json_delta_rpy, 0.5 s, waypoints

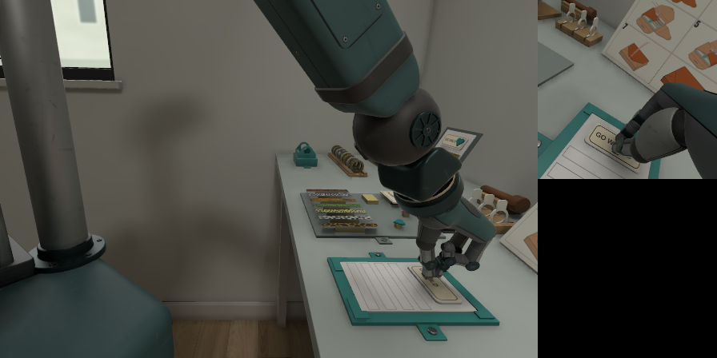R 326 470 881, -17 20 -97, 79 62 -1, 0, tips 15 40 125, 17 51 125, 6 43 70. Base. Camera 361 48 1107, -58 77 -28, 80 61 2

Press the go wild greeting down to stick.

{"arm": {"position": {"x": -1.8, "y": -3.3, "z": -11.1}, "rotation": {"roll": 0.1, "pitch": 0.1, "yaw": 0.1}, "thumb": {"thumb_x": 0.5, "thumb_y": 6.8, "thumb_z": -2.5}, "index": {"index_x": 0.8, "index_y": -4.3, "index_z": -1.4}, "middle": {"middle_x": 0.0, "middle_y": 0.1, "middle_z": 1.5}}}
